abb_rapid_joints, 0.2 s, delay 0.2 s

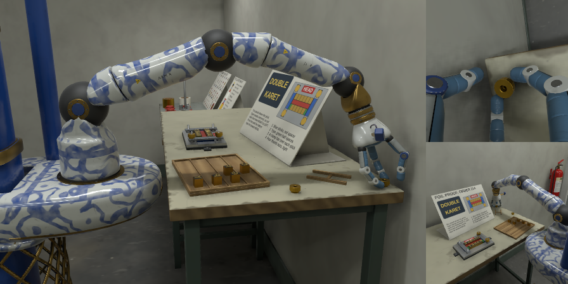R joints 5 63 2 48 -24 51 -128, 770 -125 21, 32 -31 -89, -65 62 -45, 39, tips 0 -27 147, 24 13 147, -23 14 147. Torso joints 506. Base. Camera 236 -938 359, 13 96 -26, 99 -14 -2
MoveAbsJ [4.9,63.0,1.7,47.7,-24.0,50.8,-128.3], vmax, fine, tool0;
g_MoveTo 38.6;
Set_thumb [0.0,-27.4,146.8];
Set_index [23.8,13.5,146.8];
Set_middle [-23.3,13.7,146.7];
Set_torso [505.8];
Set_base [0.0,0.0,0.0];

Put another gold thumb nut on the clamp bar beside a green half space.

MoveAbsJ [4.9,63.0,1.7,47.7,-24.0,50.7,-128.3], vmax, fine, tool0;
g_MoveTo 29.0;
Set_thumb [0.0,-28.4,146.8];
Set_index [17.9,10.5,146.8];
Set_middle [-15.3,8.4,147.2];
Set_base [-0.1,0.1,0.0];
